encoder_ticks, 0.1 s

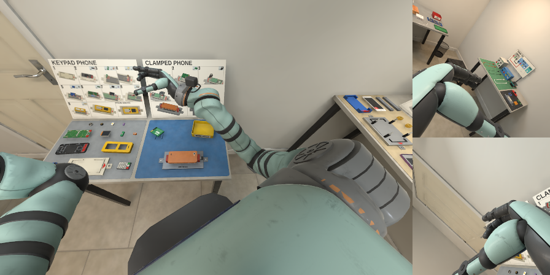R joints 22 20 -13 128 44 -44 105, 466 -57 1237, 24 96 14, 96 -25 8, 70, tips 13 -10 103, 15 89 104, 3 57 97. L joints 67 -2 38 132 72 100 -132, 354 491 1366, 74 66 -17, 68 -70 21, 81, tips 13 10 103, 18 -89 104, 3 -89 105. Torso joints 339. Base. Head -31 53. Camera 77 -38 1459, 48 -31 -82, -51 -86 2
2301,2273,1901,3503,2544,1550,3242,70,13,-10,103,15,89,104,3,57,97,2812,2022,2481,3555,2868,3185,549,81,13,10,103,18,-89,104,3,-89,105,339,0,0,2048,1697,2650

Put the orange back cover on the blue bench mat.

2301,2273,1901,3503,2544,1550,3242,60,13,-10,103,14,89,104,5,37,65,2812,2022,2481,3555,2868,3185,549,81,13,10,103,18,-89,104,3,-89,105,339,0,0,2048,1697,2650
